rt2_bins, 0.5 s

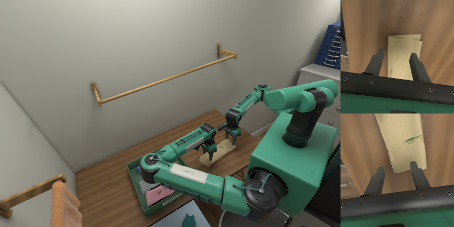R 377 -161 869, 1 1 -100, 95 -30 1, 50. L 421 34 871, 1 0 -100, 95 -30 1, 50. Base. Camera 29 605 1730, 61 -52 -60, -71 -69 -13

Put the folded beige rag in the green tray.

0 125 113 104 127 123 142 132 124 113 104 126 122 142 132 128 128 128
